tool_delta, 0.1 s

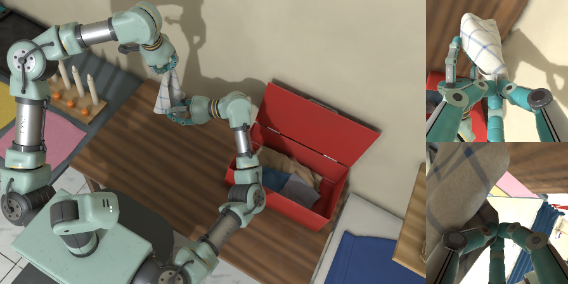R -37 1021 726, -86 47 19, -21 0 -98, 0, tips 0 -7 148, 5 5 148, -7 4 150. L -54 837 761, 21 93 30, -52 -16 84, 0, tips 0 8 148, 5 -3 147, -5 -5 148. Base. Camera 1232, 9 85 52, 99 -10 0

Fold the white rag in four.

R500500500500500500521t500520488i477485482m526485480 L500500500500500500519t500480489i478512484m523516482
